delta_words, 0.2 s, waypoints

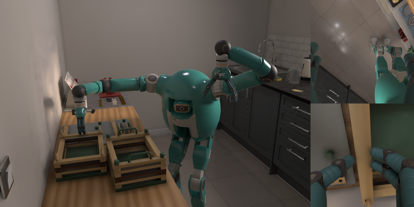R -434 632 1456, 1 100 -6, 19 -6 -98, 23, tips 0 -21 145, 12 20 147, -12 20 147. L 304 383 1265, 0 100 0, -88 0 47, 126, tips 0 75 145, 12 -74 147, -12 -74 147. Base. Camera 1552, -1 31 95, 100 2 0

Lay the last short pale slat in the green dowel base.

R right 19 up 13 away 22 tipaway 1 cw 7 close 2t500500500i500499500m500499500 L away 1 B500500500
